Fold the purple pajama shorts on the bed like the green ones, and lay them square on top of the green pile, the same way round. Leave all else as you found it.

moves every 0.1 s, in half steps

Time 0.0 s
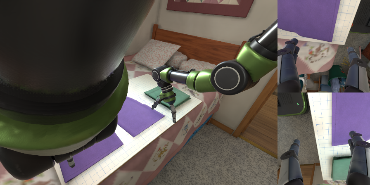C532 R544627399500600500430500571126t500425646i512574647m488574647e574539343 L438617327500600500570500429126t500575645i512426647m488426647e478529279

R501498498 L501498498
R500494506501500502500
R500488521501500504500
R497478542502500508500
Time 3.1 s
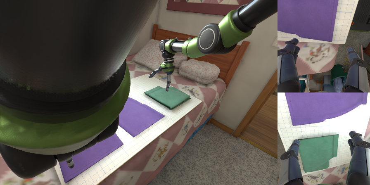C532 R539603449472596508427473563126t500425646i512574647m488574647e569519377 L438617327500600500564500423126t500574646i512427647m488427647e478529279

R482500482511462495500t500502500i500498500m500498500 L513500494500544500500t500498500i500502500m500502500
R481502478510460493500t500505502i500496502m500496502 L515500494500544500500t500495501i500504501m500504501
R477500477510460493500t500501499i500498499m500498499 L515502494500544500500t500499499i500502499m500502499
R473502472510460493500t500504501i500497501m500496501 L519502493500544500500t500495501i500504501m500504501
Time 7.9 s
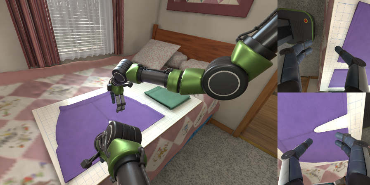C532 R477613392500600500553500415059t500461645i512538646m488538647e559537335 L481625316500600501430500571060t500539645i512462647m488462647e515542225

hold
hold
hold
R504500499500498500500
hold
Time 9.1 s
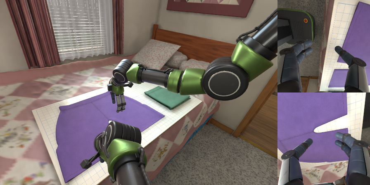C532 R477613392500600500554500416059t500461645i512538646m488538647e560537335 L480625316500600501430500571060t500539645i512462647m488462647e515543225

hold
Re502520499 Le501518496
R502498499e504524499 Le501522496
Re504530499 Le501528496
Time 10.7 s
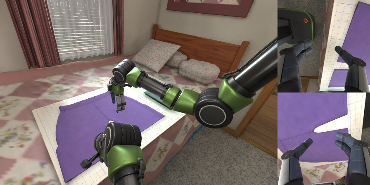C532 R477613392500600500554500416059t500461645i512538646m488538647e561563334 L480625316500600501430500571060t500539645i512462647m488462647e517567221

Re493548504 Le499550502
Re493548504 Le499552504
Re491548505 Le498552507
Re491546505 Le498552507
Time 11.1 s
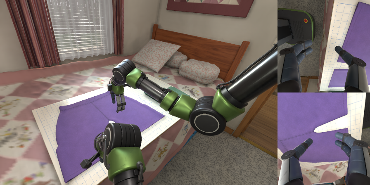C532 R477613392500600500554500416059t500461645i512538646m488538647e560572334 L480625316500600501430500571060t500539645i512462647m488462647e517576221

Re489546505 Le498552509
Re490546507 Le496552509
Re488546508 Le497554511
Re488546508 Le496554514
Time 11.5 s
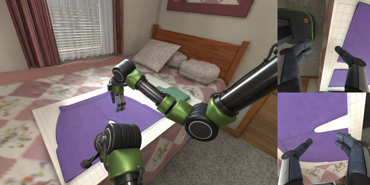C532 R477613392500600500554500416059t500461645i512538646m488538647e559580335 L480625316500600501430500571060t500539645i512462647m488462647e516585222

Re486544508 Le496554516
Re486542508 Le494554516
Re484542509 Le495554518
Re484542509 L501500498e495554518
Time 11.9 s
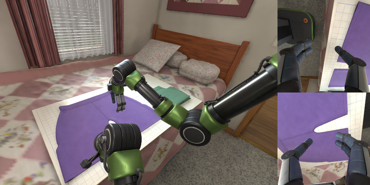C532 R477613392500600500554500416059t500461645i512538646m488538647e556588336 L480625317500600501430500571060t500539645i512462647m488462647e516595224

Re482542509 Le493554521
Re482540511 Le494554523
Re482540511 Le493554525
Re480540512 Le491554527
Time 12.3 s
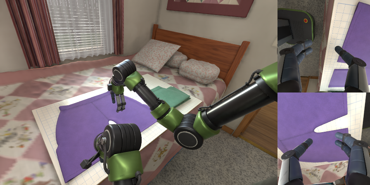C532 R477613392500600500554500416059t500461645i512538646m488538647e554595338 L480625316500600501430500571060t500539645i512462647m488462647e515604228

Re480540512 Le492554529
Re479538512 Le490554532
Re480536512 Le490550532
Re482530511 L502500499e492544529
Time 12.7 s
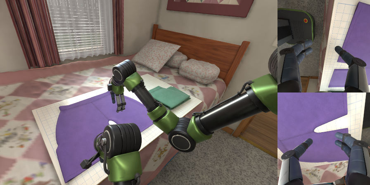C532 R477613392500600500554500416059t500461645i512538646m488538647e550602340 L480625316500600501430500571060t500539645i512462647m488462647e513614233

Re484526509 Le493538525
Re486522508 Le493532525
Re488520508 Le494528523
Re490516507 Le493524521
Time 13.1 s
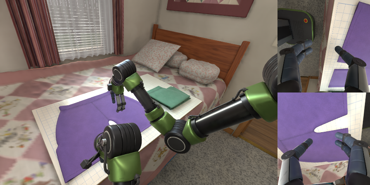C532 R477613392500600500554500416059t500461645i512538646m488538647e547607342 L480625316500600501430500571060t500539645i512462647m488462647e512620237

Re491514505 Le495522518
R502500499
Re495510504 Le498514513
hold
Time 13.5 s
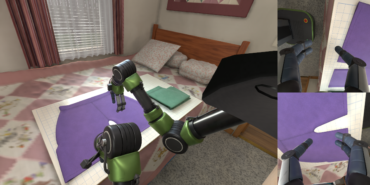C532 R477613392500600500554500416059t500461645i512538646m488538647e546609342 L480625316500600501430500571060t500539645i512462647m488462647e511623239

L501502498
hold
hold
L502500499
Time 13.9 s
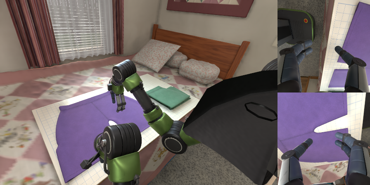C532 R477613392500600500554500416059t500461645i512538646m488538647e546609343 L480625316500600501430500571060t500539645i512462647m488462647e511624239

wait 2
B502502500
R501500498 B507507500
B511511500
B510510500
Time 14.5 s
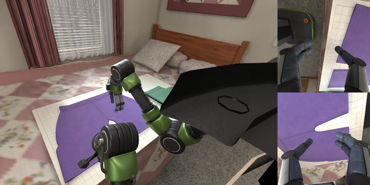C532 R474613392500600500554500416059t500461645i512538646m488538647e542609343 L477625317500600500430500571060t500539645i512462647m488462647e508624239

hold
hold
B500500500
B501501500
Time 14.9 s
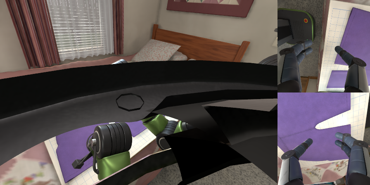C532 R472613392500600500554500416059t500461645i512538646m488538647e541609342 L475625316500600501430500571060t500539645i512462647m488462647e506624239

B503503500
B504504500
B504504500
B504504500
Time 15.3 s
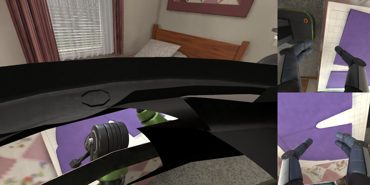C532 R469613392500600500554500416059t500461645i512538646m488538647e538609343 L473626317500600500430500571060t500539645i512462647m488462647e504624239

B505505500
B506505500
B506506500
B506506500
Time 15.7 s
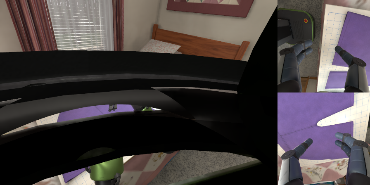C532 R467613392500600500554500416059t500461645i512538646m488538647e535609343 L470625317500600500430500571060t500539645i512462647m488462647e501624239

B507507500
B507507500
B507507500
B507507500
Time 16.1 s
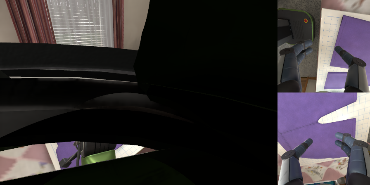C532 R462613392500600500554500416059t500461645i512538646m488538647e531609343 L466625317500600501430500571060t500539645i512462647m488462647e496624239

B508508500
B508508500
B508507500
B508507500
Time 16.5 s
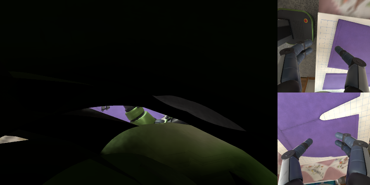C532 R457613392500600500554500416059t500461645i512538646m488538647e526609343 L461625317500600501430500571060t500539645i512462647m488462647e492624240

B507508500
B507508500
B507507500
B507506500
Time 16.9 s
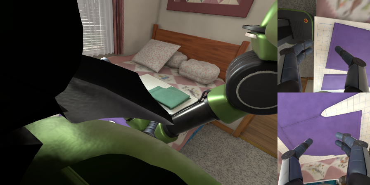C532 R453613392500600500554500416059t500461645i512538646m488538647e522609343 L456625317500600501430500571060t500539645i512462647m488462647e487624239

B507506500
B507506500
B506506500
B505506500
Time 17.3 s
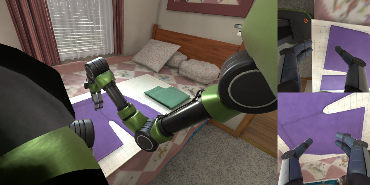C532 R449613392500600500554500416059t500461645i512538646m488538647e518609343 L452625317500600500430500571060t500539645i512462647m488462647e483624240

B504505500
B504504500
B504503500
B503503500
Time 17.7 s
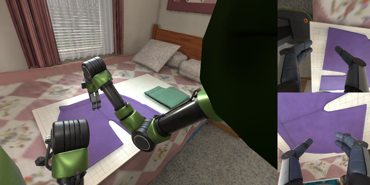C532 R447613392500600500554500416059t500461645i512538646m488538647e515609343 L450625317500600501430500571060t500539645i512462647m488462647e481624240

B502503500
B502502500
hold
hold
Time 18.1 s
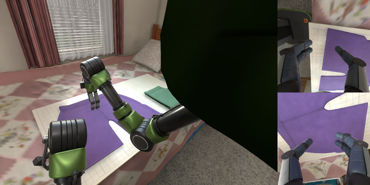C532 R445613392500600500554500416059t500461645i512538646m488538647e514609343 L449625317500600501430500571060t500539645i512462647m488462647e479624240

hold
hold
hold
hold
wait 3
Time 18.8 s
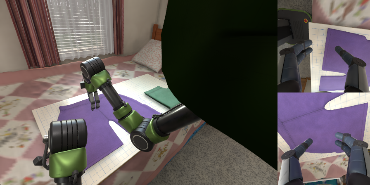C532 R445613392500600500554500416059t500461645i512538646m488538647e514609343 L449625317500600500430500571060t500539645i512462647m488462647e479624240

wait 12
R502498501 B500500501
R505498503 L502498501 B499500502
R508498506500502500500 L502498506500502500500 B499499504
R510498507500504500500 L503498510500504500500 B499498507
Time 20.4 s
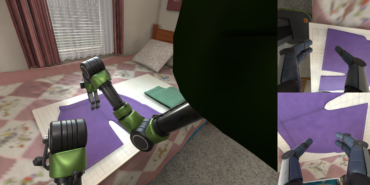C532 R445613392500600500554500416059t500461645i512538646m488538647e514609343 L449625317500600501430500571060t500539645i512462647m488462647e480624240

R513500511 L503500512500504500500 B498498509
R516500514500506500500 L504500513500504500500 B498498510
R519498515500506500500 L504500515500506500500 B498498511
R522498519500506500500 L505498517500506500500 B497498513
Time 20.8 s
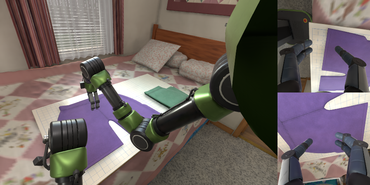C532 R445613392500600500554500416059t500461645i512538646m488538647e514610343 L449625317500600500430500571060t500539645i512462647m488462647e481624240

R523498523500506500500 L504498522500508500500 B496497515
R526498524500508500500 L504498522500508500500 B496497517
R528498525500510500500 L505500526500510500500 B496496518
R529498527500510500500 L506500527502510499500 B496496519
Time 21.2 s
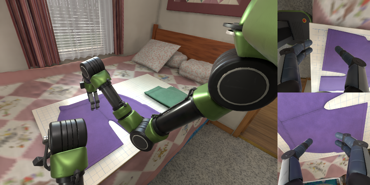C532 R445613392500600500554499416059t500461645i512538646m488538647e514610344 L449625316500600500430500571060t500539645i512462647m488462647e483624241

R532498531502510499500 L506500529502510499500 B496496520
R533498530502510499500 L506498529501510502500 B496496521
R536500531500510500500 L506498529501510502500 B495496522
R536500533500510500500 L505498534500510500500 B495496523
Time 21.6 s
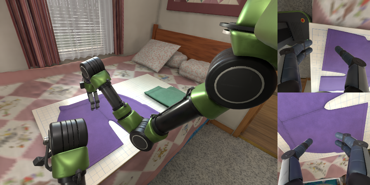C532 R445613392500600500554500416059t500461645i512538646m488538647e514611344 L449625316500600500430500571060t500539645i512462647m488462647e486624241

R536498533500512500500 L507498533500512500500 B495495524
R536498533500512500500 L506498536500512500500 B495495524
R537498535500512500500 L506500536502512499500 B495495524
R537498535500512500500 L505500534502512499500 B495495524
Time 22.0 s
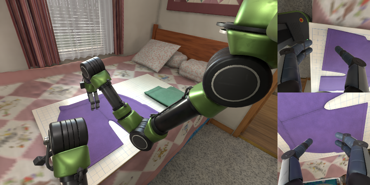C532 R445613392500600500554500416059t500461645i512538646m488538647e513611345 L449626317500600500430500571060t500539645i512462647m488462647e489623242

R537498535502512499500 L507498533500512500500 B495495525
R537498535502512499500 L507498533500512500500 B495496524
R537498535500512500500 L507498533500512500500 B495496523
R536498533500512500500 L505498534502512499500 B495496523
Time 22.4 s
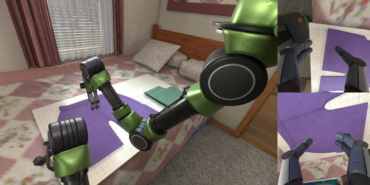C532 R445613392500600500554500416059t500461645i512538646m488538647e513612345 L449625317500600500430500571060t500539645i512462647m488462647e492622243

R536500533500510500500 L507500531502510499500 B495495523
R536500531500510500500 L507500531500510500500 B495495522
R533498530500510500500 L506500529501510502500 B495496521
R531498529500510500500 L506498527501510502500 B496497519
